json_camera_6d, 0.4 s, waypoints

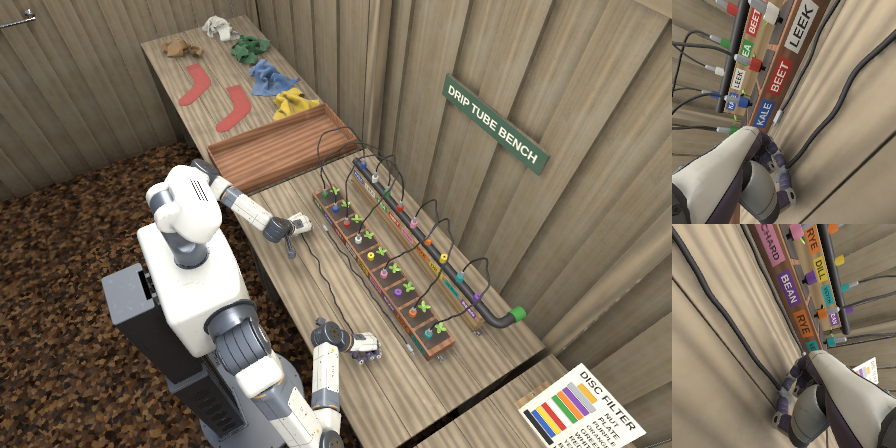R 111 438 1403, 30 83 48, 84 -46 27, 2, tips 17 33 107, 19 58 108, 6 43 74, -10 41 66, -21 39 59. L -141 29 1715, -16 19 97, -89 40 -22, 2, tips 17 -33 106, 18 -57 108, 6 -44 74, -10 -40 66, -22 -40 60. Base. Camera 2204, -1 -60 -80
{"right": {"position": [0.111, 0.438, 1.403], "rotation": [-0.445, -0.323, 0.835, 0.844, -0.462, 0.271], "gripper": 0.002, "thumb": [0.017, 0.033, 0.107], "index": [0.019, 0.058, 0.108], "middle": [0.006, 0.043, 0.074], "ring": [-0.010, 0.041, 0.066], "little": [-0.021, 0.039, 0.059]}, "left": {"position": [-0.141, 0.029, 1.715], "rotation": [0.424, 0.900, -0.104, -0.892, 0.395, -0.219], "gripper": 0.002, "thumb": [0.017, -0.033, 0.106], "index": [0.018, -0.057, 0.108], "middle": [0.006, -0.044, 0.074], "ring": [-0.010, -0.040, 0.066], "little": [-0.022, -0.040, 0.060]}, "base": [0.000, 0.000, 0.000]}

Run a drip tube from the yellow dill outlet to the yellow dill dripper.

{"right": {"position": [0.111, 0.439, 1.404], "rotation": [-0.446, -0.321, 0.835, 0.845, -0.460, 0.274], "gripper": 0.000, "thumb": [0.021, 0.060, 0.088], "index": [0.024, 0.034, 0.089], "middle": [0.006, 0.043, 0.071], "ring": [-0.010, 0.041, 0.063], "little": [-0.020, 0.039, 0.056]}, "left": {"position": [-0.141, 0.030, 1.717], "rotation": [0.423, 0.900, -0.104, -0.892, 0.394, -0.220], "gripper": 0.000, "thumb": [0.021, -0.061, 0.087], "index": [0.025, -0.032, 0.087], "middle": [0.006, -0.044, 0.069], "ring": [-0.010, -0.040, 0.061], "little": [-0.020, -0.040, 0.056]}, "base": [0.000, 0.000, 0.000]}
